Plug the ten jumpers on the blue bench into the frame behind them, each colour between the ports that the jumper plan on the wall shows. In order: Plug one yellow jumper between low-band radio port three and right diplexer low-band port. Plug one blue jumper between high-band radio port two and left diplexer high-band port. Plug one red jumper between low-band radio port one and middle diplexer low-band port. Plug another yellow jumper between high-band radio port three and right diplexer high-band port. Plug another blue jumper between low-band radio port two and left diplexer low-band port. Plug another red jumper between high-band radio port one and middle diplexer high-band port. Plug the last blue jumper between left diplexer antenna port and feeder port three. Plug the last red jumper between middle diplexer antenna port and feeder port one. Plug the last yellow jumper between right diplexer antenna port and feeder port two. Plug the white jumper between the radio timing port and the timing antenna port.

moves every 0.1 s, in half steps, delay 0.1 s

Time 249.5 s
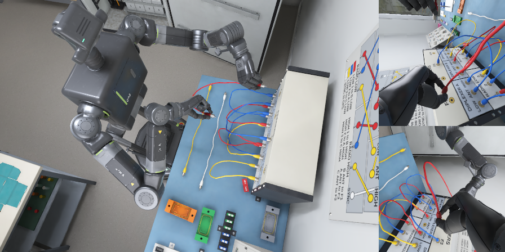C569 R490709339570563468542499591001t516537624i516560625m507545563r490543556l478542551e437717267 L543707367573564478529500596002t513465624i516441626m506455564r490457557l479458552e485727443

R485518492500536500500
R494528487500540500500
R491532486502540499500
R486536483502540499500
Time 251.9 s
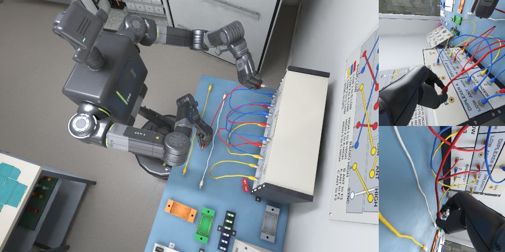C569 R483773325479564426595495469001t516537624i516560625m507545563r490543556l478542551e462699302 L544707367573564478529500596002t513465624i516441626m506455564r490457557l479458552e485727443

R498504501
hold
hold
hold
R497514499e496520499
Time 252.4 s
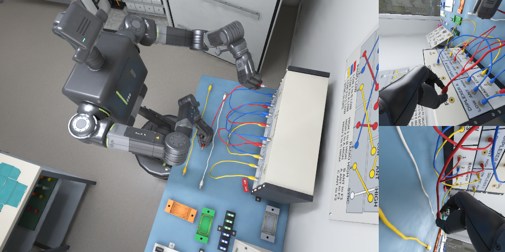C569 R483774325478564427594495467001t516537624i516560625m507545563r490543556l478542551e462702303 L543707367573564478529500596002t513465624i516441626m506455564r490457557l479458552e485727443

R497532499t501510497i502490497e489540499
R497542497t500503499i500497499e485550500
R497540499t500499500i500501500
R497528499t500499500i500501500
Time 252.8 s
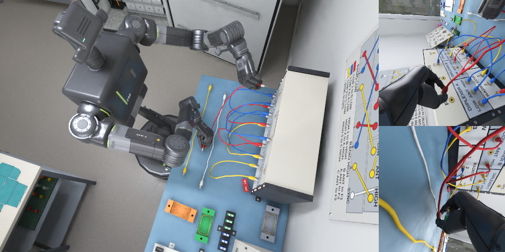C569 R483782325477564427594495467003t515536624i515562625m507545563r490543556l478542551e460710303 L543707367573564478529500596002t513465624i516441626m506455564r490457557l479458552e485727443

R497514499t500498500i500501500e494520500
Ri500501500e495514497
hold
R499498498
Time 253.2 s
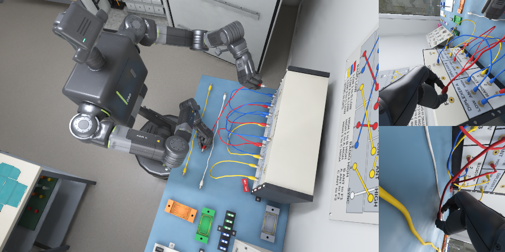C569 R483784325478564427594495467005t515534624i516563625m507545563r490543556l478542551e459712303 L543707367573564478529500596002t513465624i516441626m506455564r490457557l479458552e485727443

R499502498t500499500m500500501r500500501
R497502499t500497500m500499505r500499504l501498503
R497502499
Rt500501500i500499500m500499510r500498509l501498508
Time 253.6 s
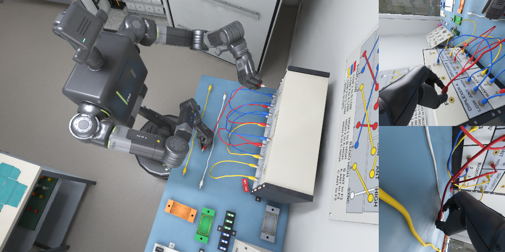C569 R483785325478564427594495467006t515533624i516564625m507544566r490542558l478541553e459713303 L543707367573564478529500596002t513465624i516441626m506455564r490457557l479458552e485727443

Rt501503500i500496500
R496500499
Rt501503500i500496500l500500501
R497500499t501500500i500499500
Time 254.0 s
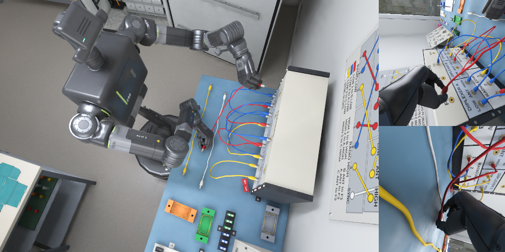C569 R483785325478564427594495467003t514534624i515561626m507544574r490540566l479539560e459713303 L543707367573564478529500596002t513465624i516441626m506455564r490457557l479458552e485727443

Rt502504499i501495498m500500499r500500499l500500499
Rt502508498i501491497m500500497r500500497l501500497
Rt503510497i502490497
Rt503511496m500500497r500500497l501500497
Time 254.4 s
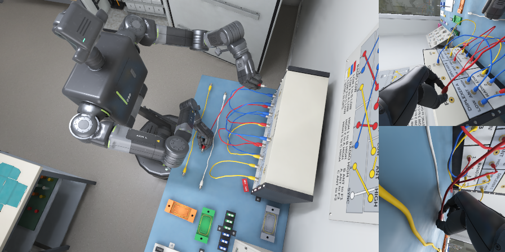C569 R483785325478564427594495467002t514535624i516559625m507544572r490540564l479539557e459713303 L543707367573564478529500596002t513465624i516441626m506455564r490457557l479458552e485727443

Rm500500497r500500497
Rt502511497i501491497m500500497l500500498
Rt502510497m500500497r500500497l500500498
hold
R497496499t503512496i502489496m500500497r500501497l501501498
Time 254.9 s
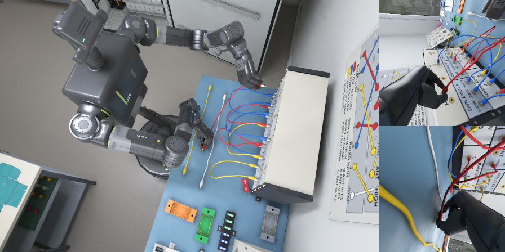C569 R483785325478564427594495467001t514535624i516559625m507544568r490540560l479539554e459713303 L543707367573564478529500596002t513465624i516441626m506455564r490457557l479458552e485727443

R497482499t503514496i502487496m500500497l500501498
R499464498t503512496i502489496m500500497r500501498l500501498e510470499
R500442500t502507498i501494498m500501497r500501498e520440504
R499426503t501506499i501496499r500501499l500501499e524422511
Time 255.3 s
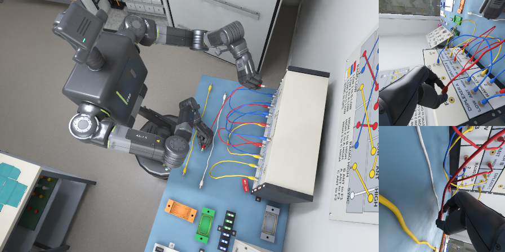C569 R484779325478564427594495467002t515535624i516559625m507544564r490541557l478541552e461707303 L543707367573564478529500596002t513465624i516441626m506455564r490457557l479458552e485727443

R499428504t501507498i501495498m500501500r500502500e519426509
R500440506e513440508
R499466503t500506498e507468508
Ri500495499 Lt502493498r500501500
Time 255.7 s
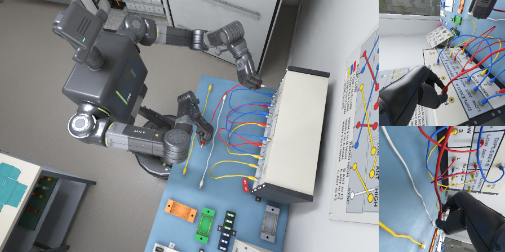C569 R484767327478565427594495467002t515535624i516560625m507545563r490543557l478541551e463695304 L543707367573564478529500596002t513465624i516441626m506455564r490457557l479458552e485727443

R497498499m500499501l500500501
R497498499
hold
hold
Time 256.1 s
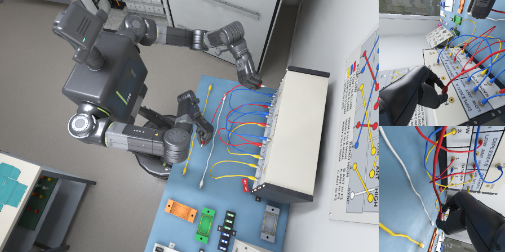C569 R484767326478564427594495467002t514535624i516560625m507544564r490543557l478541552e464694304 L543707367573564478529500596002t514465624i516441626m506455564r490458557l479458552e485727443

hold
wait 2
R497486497500494500500
R494472494500486500500
R491456490500474500500
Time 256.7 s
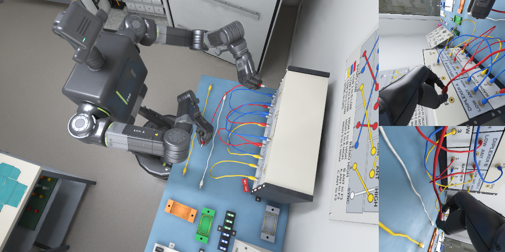C569 R484766326479564426595495468002t514535624i516560625m507544564r490543557l478541552e464693304 L543707367573564478529500596002t514465624i516441626m506455564r490458557l479458552e485727443

R488442489498466501500
R487434492498464501500
R487432500499462503500
R487430506501462502500
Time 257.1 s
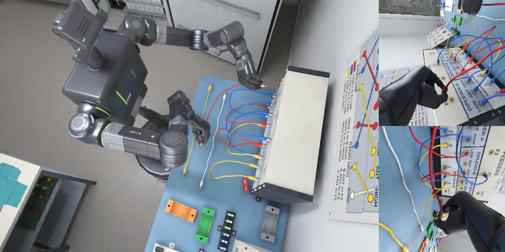C569 R482754325498564423600496493002t514535624i516560625m507544564r490543557l478541552e462679296 L543707367573564478529500596002t514465624i516441626m506455564r490458557l479458552e485727443

R486428509500462500500
R486430509500462500500e480426475
R486430509499462503500e473424475
R487428511499462503500e467426468
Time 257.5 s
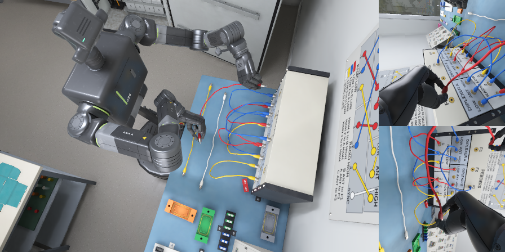C569 R481741326516564425598496518002t514535624i516560625m507544564r490543557l478541552e460668292 L543707367573564478529500596002t514465624i516441626m506455564r490458557l479458552e485727443

R488428510498462501500e461432462
R496434514500462500500e458440459
R506438519501462502500
R515446522501462502500e455468451
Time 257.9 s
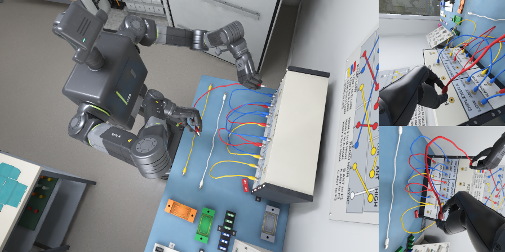C569 R480726329536563431589497545002t514535624i516560625m507544564r490543557l478541552e452654285 L543707367573564478529500596002t514465624i516441626m506455564r490458557l479458552e485727443

R520454525500462500500t500507498i501493498e460480452
R520460523500462500500t501508497i502491497m499501499l501500499
R516460524501462502500t501510497i502490497r499500499
R509462522501462502500t502511496i502488496
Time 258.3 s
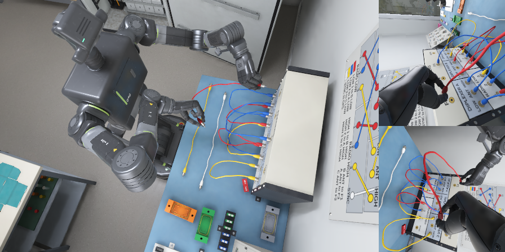C569 R485717335553563444574498568002t514536624i516560625m507545564r490543557l478541552e443648276 L543707367573564478529500596002t514465624i516441626m506455564r490458557l479458552e485727443

R506464519500462500500t502513496i502487496
R515472514500462500500t502514495i502486495m500500499
R530482509501466502500
R558500498501472502500e479514473
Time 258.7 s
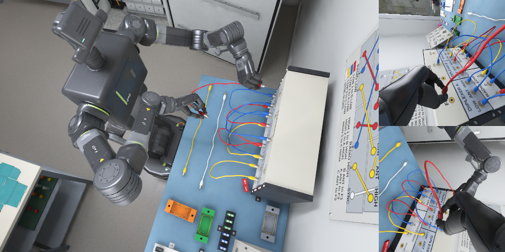C569 R488710340566564460553499585001t514536624i517559625m506545563r490543556l478541551e434646267 L543707367573564478529500596002t514465624i516441626m506455564r490458557l479458552e485727443

R582518489500476500500e496524482
R595530483500480500500e512532490
R596536480500482500500e520534498
R590550478500488500500e528538504
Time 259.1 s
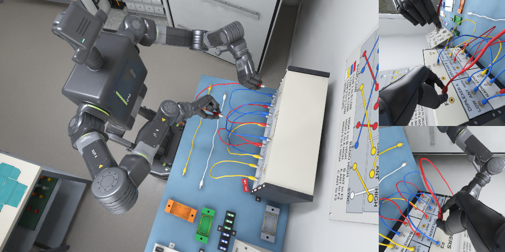C569 R504712339571564472536500593001t514536623i517559625m506545563r490543556l478541551e432650263 L543707367573564478529500596002t514465624i516441626m506455564r490458557l479458552e485727443

R585560475
R580566475 Lt500493498
R578570475
R574570476
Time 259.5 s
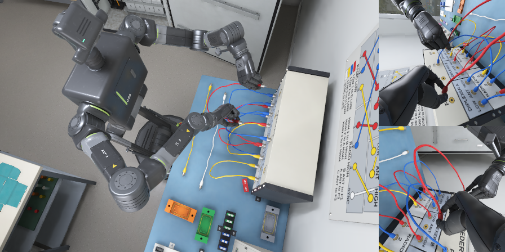C569 R523724334573564476531501595001t514536623i517559625m506545563r490543556l478541551e439659265 L543707367573564478529500596002t514465624i516441626m506455564r490458557l479458552e485727443

R569564478
R557552480
R543540484
R529526491
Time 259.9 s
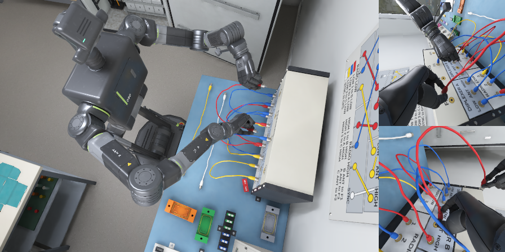C569 R539739329573564476531500595001t514536623i517559625m506545563r490543556l478541551e447672270 L544707367573564478529500596002t513465624i516441626m506455564r490458557l479458552e485727443

R517516495t502509498i501491497
R508504498t502505499i500495498
Rm500500501
hold
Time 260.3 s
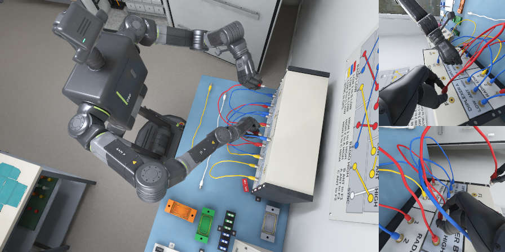C569 R543742328573564476531500595002t514535624i517559625m506545563r490543556l478541551e449674271 L543707367573564478529500596002t513465624i516441626m506455564r490458557l479458552e485727443

R496498499t500507498r500500501l500500501
R497498499500498500500
R504498499500496500500
R510498497500496500500
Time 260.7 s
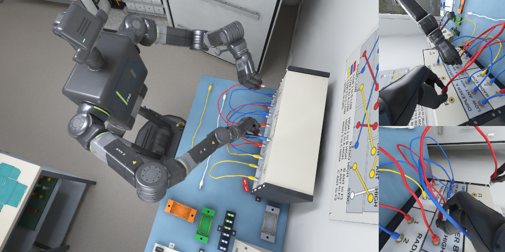C569 R543742327573564476531500595002t514535624i516559625m506545563r490543557l478541552e449673271 L543707367573564478529500596002t513465624i516441626m506455564r490458557l479458552e485727443

R511498496500496500500
R511496496
R510496497499498498500
R508498498500498494500
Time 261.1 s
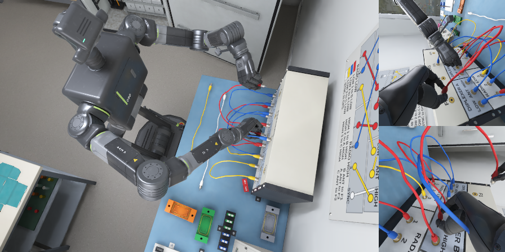C569 R546742327573564478529500596002t514535624i516559625m506545563r490543557l478541552e450672273 L543707367573564478529500596002t513465624i516441626m506455564r490458557l479458552e485727443

R503502497497500484500
R499504496492502473500
R498504494490504469500
R500502494492504473500i501493499m500499501
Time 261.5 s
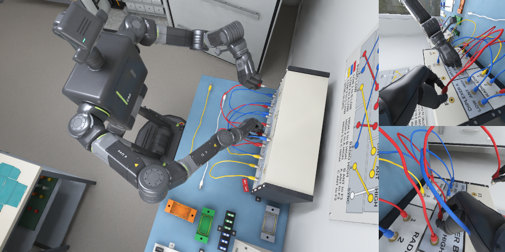C569 R547743327581553476528500596002t515535624i516559625m506545563r490543557l478541552e447687268 L543707367573564478529500596002t513465624i516441626m506455564r490458557l479458552e485727443

R501498496495502483500
Rt500508497i501492497r500500499
Rt500510497i501490497m500501499l500500499
Rt500512496i501489496
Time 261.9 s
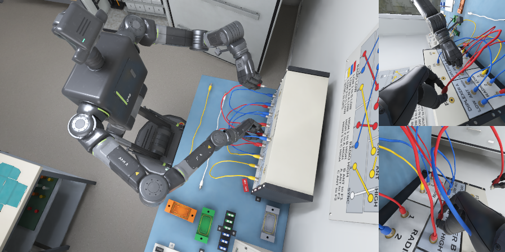C569 R547743326586544473530500596001t515535624i516559625m506544564r490543557l478541552e445694266 L543707367573564478529500596002t513465624i516441626m506455564r490458557l479458552e485727443

Rt500513496i501488496
Rt501518493i503483493
R503498497500506500500t503529487i505473487m500500501
R507498496500510500500t504533483i506469483
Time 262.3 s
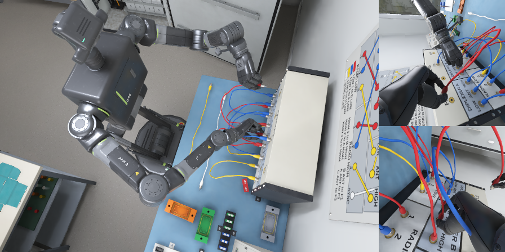C569 R547743326586544473530500596001t514536624i516559625m506545563r490543557l478541551e445694266 L543707367573564478529500596002t513465624i516441626m506455564r490458557l479458552e485727443

R511498494i505468483m500500499
R514496491t506532484m500500499
R515496489r500501499
R519496488
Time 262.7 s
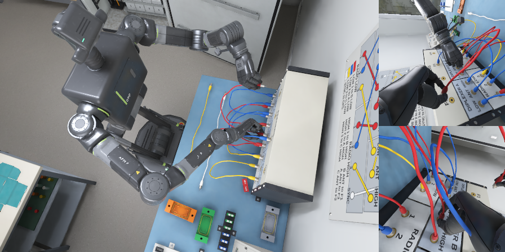C569 R548743326584545470533500594000t512538623i517558625m506545563r490543556l478541551e446694268 L543707367573564478529500596002t513465624i516441626m506455564r490458557l479458552e485727443

R521496487499502498500
R523496486
hold
hold
